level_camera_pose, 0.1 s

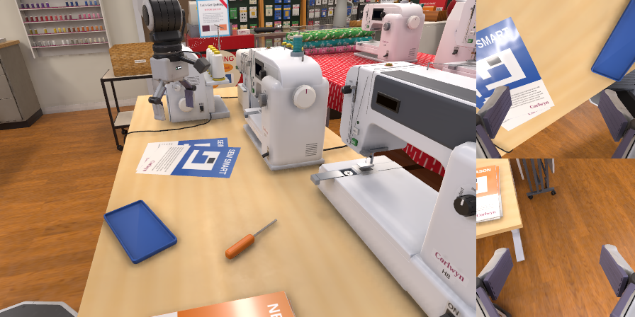R -428 205 -85, 80 60 -5, -5 -2 -100, 96. L -160 238 714, 0 100 0, -54 0 -84, 96. Camera 462, -2 46 89, 100 4 0
R393551229580560495495498400096 L460560429500600500446500416096

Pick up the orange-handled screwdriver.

R393558229580559495495498400096 L460566429500600500446500416096
